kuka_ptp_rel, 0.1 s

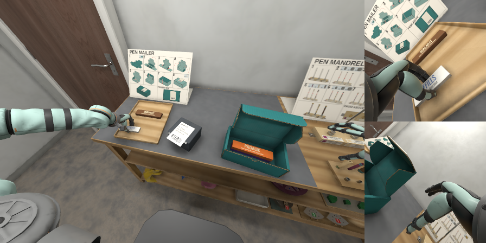R joints 17 27 42 116 100 -96 -1, 471 -400 1004, 53 25 -81, 74 34 58, 81, tips 13 -10 103, 18 89 104, 4 89 106. L joints 61 95 -80 113 57 -41 77, 477 408 861, 0 0 -100, -100 -8 0, 30, tips 12 -16 105, 18 -58 106, 3 -59 106. Torso joints 231. Base. Camera 147 21 1354, 65 19 -74, 24 -97 -3

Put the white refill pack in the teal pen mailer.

L: GRIP(13.9)
L: SET_thumb({thumb_x 1.0, thumb_y -5.4, thumb_z 0.1})
L: SET_index({index_x 0.0, index_y 3.0, index_z 0.2})
L: SET_middle({middle_x 0.0, middle_y 1.4, middle_z -0.2})
